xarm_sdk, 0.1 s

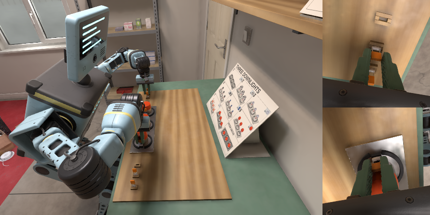R 398 -162 74, 0 0 -100, -100 0 0, 15. L 386 301 56, -1 0 -100, -100 0 1, 19. Base. Camera 553 -723 643, -6 82 -57, 100 2 -8
right.set_servo_cartesian([397.9, -162.4, 73.5, 180.0, 0.0, -90.1])
right.set_gripper_position(113)
left.set_servo_cartesian([386.3, 301.0, 56.2, 179.5, 0.3, -89.8])
left.set_gripper_position(144)
base.move(0.0, 0.0, 0.0)

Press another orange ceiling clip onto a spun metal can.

right.set_servo_cartesian([397.9, -162.4, 58.5, 179.7, -0.1, -90.1])
right.set_gripper_position(2)
left.set_servo_cartesian([387.6, 300.5, 55.2, 179.5, 0.2, -89.8])
left.set_gripper_position(0)
base.move(0.0, 0.1, 0.0)
